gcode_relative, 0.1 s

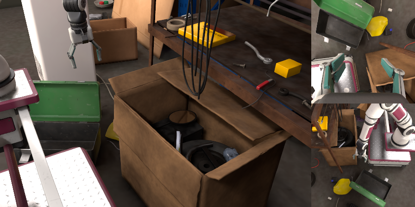R 539 -369 534, -1 -7 -100, -11 -99 7, 96. Camera -637 -49 1129, 73 -40 -56, -48 -88 0

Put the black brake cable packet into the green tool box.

G91 G1 X-21.2 Y-10.0 Z4.2 A-0.6 B0.1 C-2.1 S88.8
